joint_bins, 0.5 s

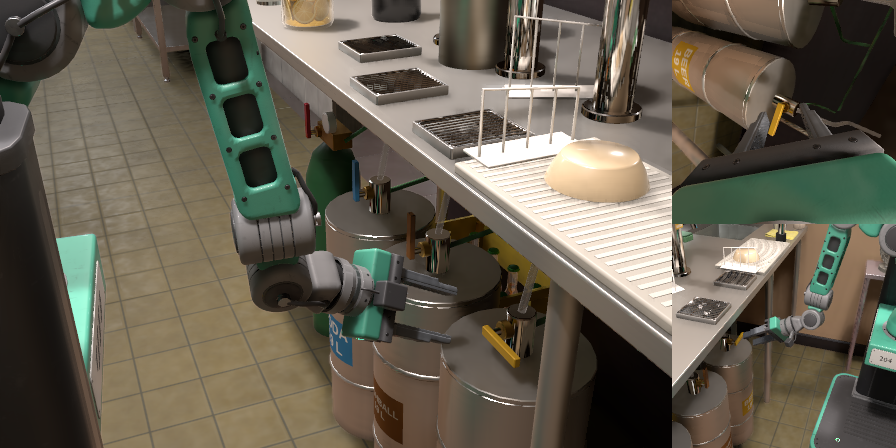R joints 93 40 20 117 -19 -55 37, 109 -534 592, 15 -86 -49, 57 -34 75, 54. Torso joints 331. Camera -680 -205 1174, 86 -20 -46, -25 -97 -3

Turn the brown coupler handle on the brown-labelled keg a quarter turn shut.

31 111 119 132 251 171 201 125 128
